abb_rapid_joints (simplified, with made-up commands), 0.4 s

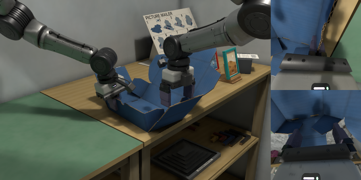R joints 10 53 -57 107 38 -69 -3, 306 -304 91, 1 0 -100, 80 -60 1, 93. L joints 36 5 -100 79 27 -64 -35, 312 -83 39, 16 -12 -98, -79 58 -20, 3. Torso joints 636. Base. Camera -616 -434 488, 89 26 -37, 28 -96 -2
T_ROB_R: MoveAbsJ [10.1,52.9,-56.8,107.1,37.6,-68.7,-2.9], v10, fine, tool0;
T_ROB_R: g_MoveTo 92.8;
T_ROB_L: MoveAbsJ [35.9,5.3,-99.6,79.0,27.0,-64.2,-34.7], v10, fine, tool0;
T_ROB_L: g_MoveTo 2.7;
Set_torso [636.0];
Set_base [0.0,0.0,0.0];

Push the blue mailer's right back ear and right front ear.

T_ROB_R: MoveAbsJ [7.8,51.0,-58.1,110.0,33.7,-70.5,1.1], v100, fine, tool0;
T_ROB_R: g_MoveTo 92.2;
T_ROB_L: MoveAbsJ [35.9,5.2,-99.5,78.8,27.3,-64.0,-34.7], v10, fine, tool0;
T_ROB_L: g_MoveTo 0.0;
Set_base [0.1,-0.1,0.0];
